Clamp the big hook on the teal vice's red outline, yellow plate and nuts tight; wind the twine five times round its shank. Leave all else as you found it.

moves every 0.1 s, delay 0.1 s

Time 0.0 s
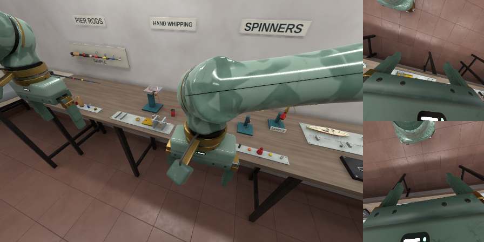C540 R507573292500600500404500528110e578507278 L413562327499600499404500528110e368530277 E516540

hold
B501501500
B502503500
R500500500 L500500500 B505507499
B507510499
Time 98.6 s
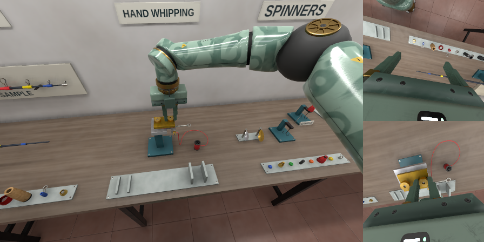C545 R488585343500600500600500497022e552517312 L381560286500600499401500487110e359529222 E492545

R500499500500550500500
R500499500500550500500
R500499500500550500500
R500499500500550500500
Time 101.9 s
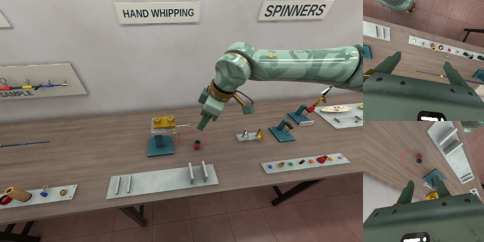C545 R517582334475596514459502409050e597523303 L381560286500600499401500487110e359529222 E492545

R515531498501509505500e521550488
R501550504500504501500e501553499
R489554508e489547505
R486547508500500500500e486537505
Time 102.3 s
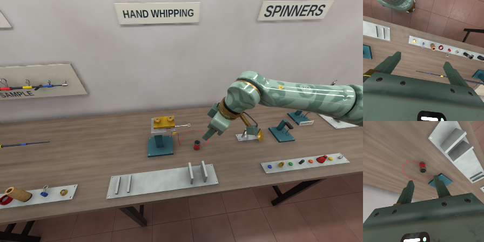C545 R522597334471594517448500414050e606541298 L381561286500600499401500487110e359529222 E492545

R489533505e488525504
R494519503
R497509502
R498503501
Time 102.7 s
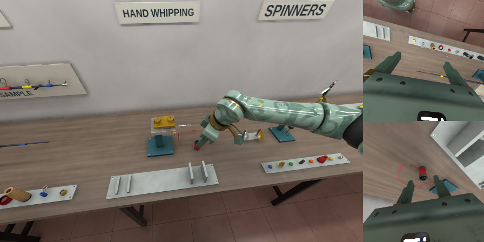C545 R518610337471594517449500414050e601553299 L381560286500600499401500487110e359529222 E492545

hold
R500500499
hold
hold
R496512502500499500494
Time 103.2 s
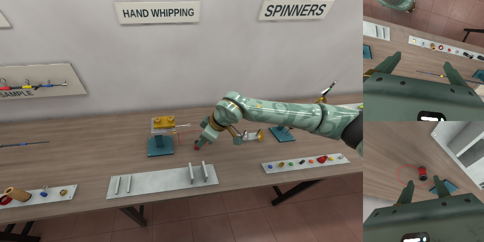C545 R518610337471594517449500414050e601553299 L381560286500600499401500487110e360529222 E492545

R493523505500498500491
R493524505
R495517504
R496512502
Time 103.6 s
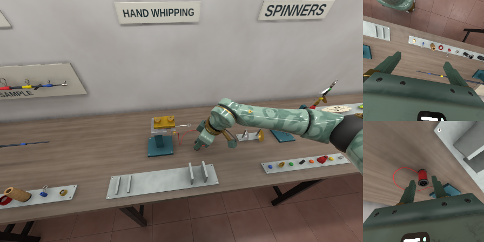C545 R515618338470594517450500413041e598557300 L381560286500600499401500487110e360529221 E492545

R497510501501499500460
R499506501
hold
hold
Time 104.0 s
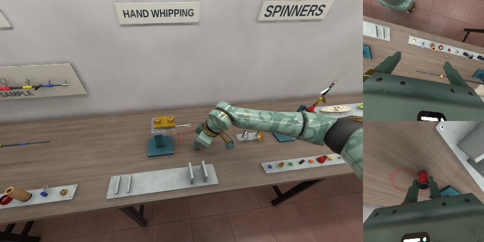C545 R514621339470594517451500413026e597559301 L381560286500600499401500487110e359529222 E492545

R500499502
R497478505
R493455509500497499500
R490451513500481499500
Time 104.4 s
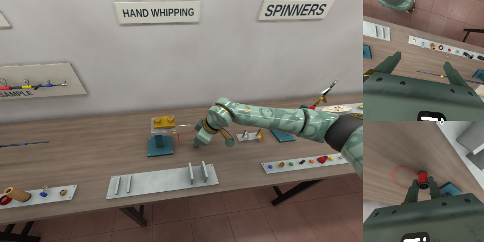C545 R513615340470594517451500413026e596557301 L381560286500600499401500487110e359529221 E492545

R489462517500463499500
R488473522499453499500
R488478524500450499500
R488478524501449499500
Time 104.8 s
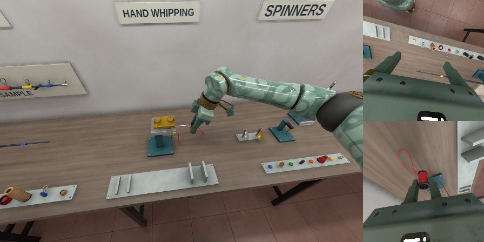C545 R508599350468595496512500401026e585545309 L381560286500600499401499487110e359529221 E492545

R489477521502449498500
R491473513505450497500
R493467504510451497500
R496461494514452496500
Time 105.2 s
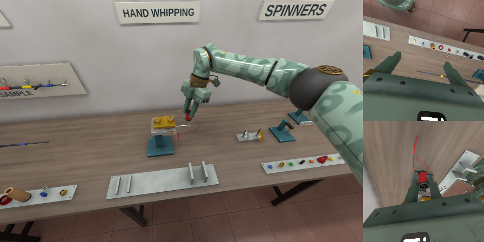C545 R504590355478596482569502428026e570536314 L381560286500600499401499487110e360529221 E492545

R498456486517453496500
R500453484520453497500
R503451487521455499500
R507448491523456500500
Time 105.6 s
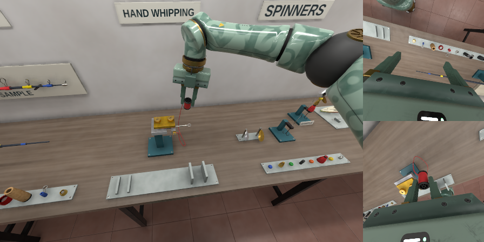C545 R504571350491600499599509491026e569521313 L381560286500600499401500487110e360529222 E492545

R509447493524456501500
R508445494524457502500
R507443493524458501500
R505441492524464500500
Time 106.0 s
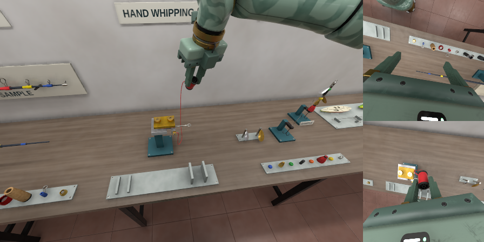C545 R507548347482595526584501554026e581508306 L381560286500600499401500487110e359529222 E492545

R503437490524469499500
R500435489524473498500
R495437489523476498500
R483441489520478498500
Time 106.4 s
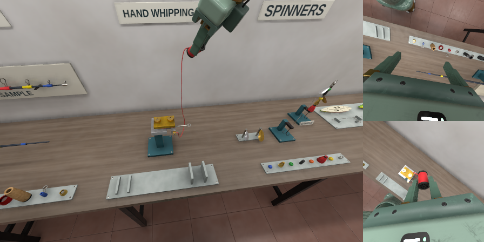C545 R507522343468582547552474581026e591499297 L381560286500600499401500487110e359529222 E492545

R470448488518480497500
R459460489514485496500
R455472491509490496500
R461482494506494497500
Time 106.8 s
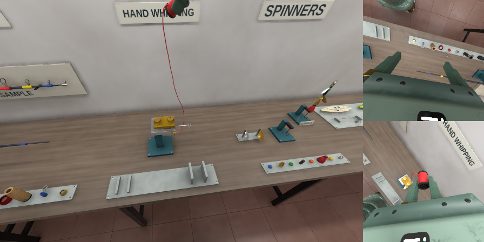C545 R494502339458572555528453583026e585491294 L381560286500600499401499487110e359529222 E492545

R473489496504496498500
R487494498
R496497499
hold
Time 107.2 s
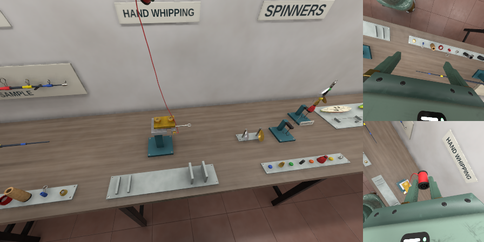C545 R484498337458571556523448582026e574486294 L381560286500600499401499487110e360529222 E492545

hold
hold
hold
R501497499
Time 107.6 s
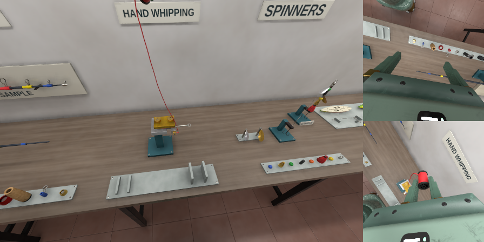C545 R484498337458571556523448582026e574486294 L381560286500600499401500487110e360529222 E492545

R500495499500499500500
R499494499
R499494499
R499493499
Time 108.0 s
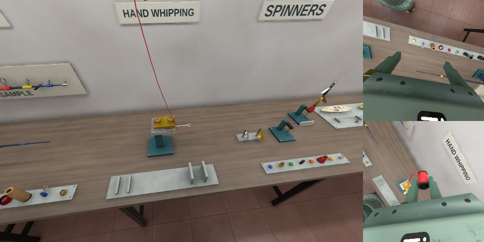C545 R484496337457571556522448583026e573485294 L381560286500600499401500487110e360529222 E492545

R499493499
R499494499
R499494499
R500493499
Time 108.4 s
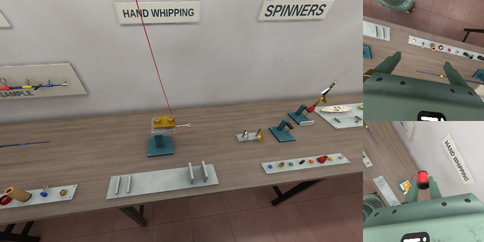C545 R483493337457571556522448583026e572484293 L381560286500600499401500487110e360529222 E492545

R500493499
R499494499
R499494500
R499494500
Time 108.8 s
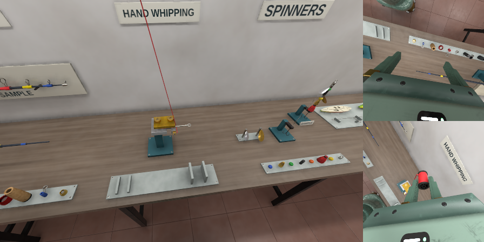C545 R483491337457571556522448583026e571483293 L381560286500600499401500487110e360529222 E492545

R500500499
R501501499
hold
hold
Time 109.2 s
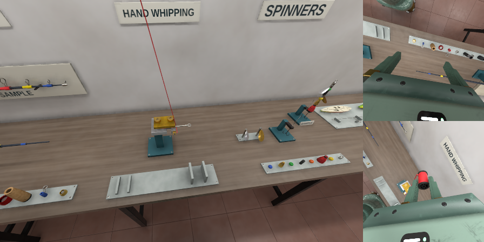C545 R483491337457571556522448583026e571483293 L381560286500600499401500487110e360529222 E492545

hold
hold
R520499481503496497500
R539500463506491493500
R549502454508488491500
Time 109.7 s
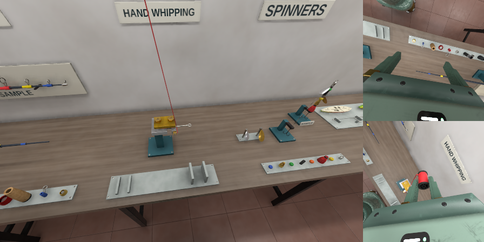C545 R491491330457570557515443581026e580483289 L381561286500600499401500487110e360529221 E492545

R548506454508487489500
R544511455508485488500
R541516455508483486500
R535529461507480482500
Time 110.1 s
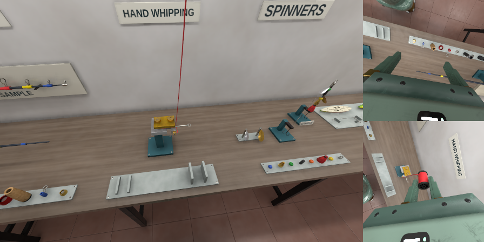C545 R509495311456570557488433573026e599487281 L381560286500600499401500487110e360529222 E492545

R526544470505477479500
R511556484502475477500
R500564496499475476500
R495566503497476476500
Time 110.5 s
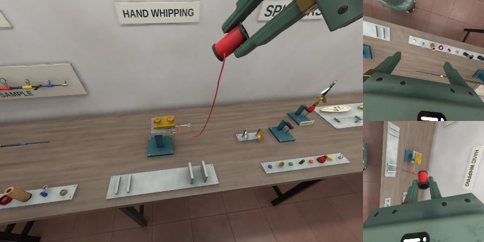C545 R515517304463581546444441558026e605494282 L381560286500600499401500487110e359529222 E492545

R494565506497477477500e484507521
R495563511497480480500
R496561515497484482500
R496560518497485484500
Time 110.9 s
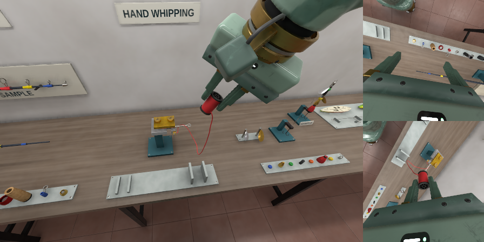C545 R513541307476591534417463541026e600497289 L381561286500600499401500487110e360529222 E492545

R496560519497485484500
R497560520497485484500
R499559521497485485500
R505557525501483488500
